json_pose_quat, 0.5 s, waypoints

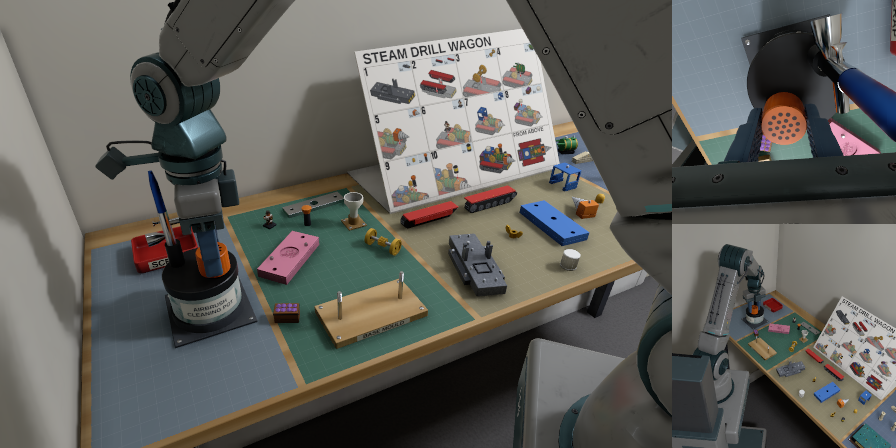R 568 -96 903, 0 0 -100, 60 -80 0, 39. Base. Camera 233 294 1267, 32 -77 -55, -93 -36 -3
{"arm": {"position": [0.568, -0.096, 0.903], "rotation": [0.001, -0.949, -0.315, -0.003], "gripper": 0.039}, "base": [0.000, 0.000, 0.000]}

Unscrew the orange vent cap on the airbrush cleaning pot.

{"arm": {"position": [0.568, -0.097, 0.903], "rotation": [-0.003, -0.922, -0.387, -0.005], "gripper": 0.054}}
